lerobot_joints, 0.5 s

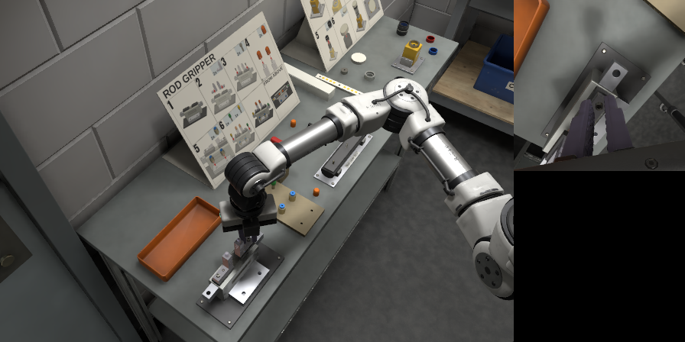R joints 17 97 -88 108 -83 89 114, 621 288 988, 0 0 -100, -39 -92 0, 13. Torso joints 688. Base. Camera 199 556 1854, 51 -35 -78, -56 -83 0
{"j1.pos": 17.2, "j2.pos": 96.6, "j3.pos": -88.3, "j4.pos": 108.3, "j5.pos": -83.4, "j6.pos": 89.5, "j7.pos": 114.2, "grip.pos": 12, "t1.pos": 687.8, "forward.pos": 0.0, "left.pos": 0.0, "turn_left.pos": 0.0}

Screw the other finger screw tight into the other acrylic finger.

{"j1.pos": 17.3, "j2.pos": 95.6, "j3.pos": -87.4, "j4.pos": 108.3, "j5.pos": -84.0, "j6.pos": 90.6, "j7.pos": 92.2, "grip.pos": 0, "t1.pos": 687.2, "forward.pos": 0.0, "left.pos": 0.0, "turn_left.pos": 0.0}
